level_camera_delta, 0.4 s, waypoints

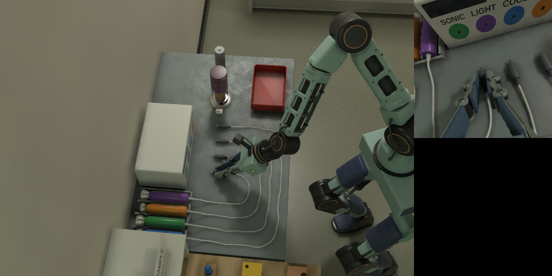R -53 1588 793, -67 74 8, 12 -1 99, 14. Camera 1612, -5 87 50, 100 6 0

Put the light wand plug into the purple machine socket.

R491476506500500500487
